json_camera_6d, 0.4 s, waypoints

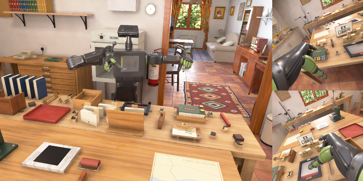R -146 -146 1406, 62 73 -29, -64 26 -73, 72, tips 15 -12 123, 16 105 124, 6 43 74, -10 40 66, -21 39 60. L 336 -149 1483, -31 94 11, -5 -13 99, 72, tips 15 12 123, 16 -105 124, 6 -43 74, -10 -40 66, -21 -39 60. Base. Camera 643, 3 -93 -36
{"right": {"position": [-0.146, -0.146, 1.406], "rotation": [0.457, -0.632, -0.626, -0.637, 0.258, -0.726], "gripper": 0.072, "thumb": [0.015, -0.012, 0.123], "index": [0.016, 0.105, 0.124], "middle": [0.006, 0.043, 0.074], "ring": [-0.010, 0.040, 0.066], "little": [-0.021, 0.039, 0.060]}, "left": {"position": [0.336, -0.149, 1.483], "rotation": [-0.948, -0.306, -0.092, -0.055, -0.129, 0.990], "gripper": 0.072, "thumb": [0.015, 0.012, 0.123], "index": [0.016, -0.105, 0.124], "middle": [0.006, -0.043, 0.074], "ring": [-0.010, -0.040, 0.066], "little": [-0.021, -0.039, 0.060]}, "base": [0.000, 0.000, 0.000]}

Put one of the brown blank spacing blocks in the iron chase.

{"right": {"position": [-0.146, -0.146, 1.406], "rotation": [0.457, -0.633, -0.625, -0.637, 0.258, -0.726], "gripper": 0.072, "thumb": [0.015, -0.012, 0.123], "index": [0.016, 0.106, 0.124], "middle": [0.006, 0.043, 0.074], "ring": [-0.010, 0.040, 0.066], "little": [-0.021, 0.039, 0.060]}, "left": {"position": [0.377, -0.130, 1.534], "rotation": [-0.959, -0.267, -0.094, -0.043, -0.192, 0.980], "gripper": 0.072, "thumb": [0.015, 0.012, 0.123], "index": [0.016, -0.106, 0.124], "middle": [0.006, -0.043, 0.074], "ring": [-0.010, -0.040, 0.066], "little": [-0.021, -0.039, 0.060]}, "base": [0.000, 0.000, 0.000]}
